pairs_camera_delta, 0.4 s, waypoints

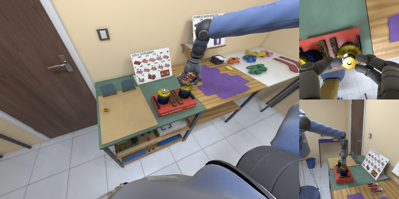R 285 -118 785, 0 68 73, 100 -4 4, 32, tips 0 -28 158, 15 26 160, -15 26 160. Head -12 47. Camera 1453, 0 -68 -73

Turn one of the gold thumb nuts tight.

position x=-1 y=+1 z=-1 rotation rx=+0.2 ry=-26.9 rz=-29.1 grip=-1 thumb thumb_x=+0 thumb_y=+0 thumb_z=+0 index index_x=+0 index_y=+0 index_z=+0 middle middle_x=+0 middle_y=+0 middle_z=+0
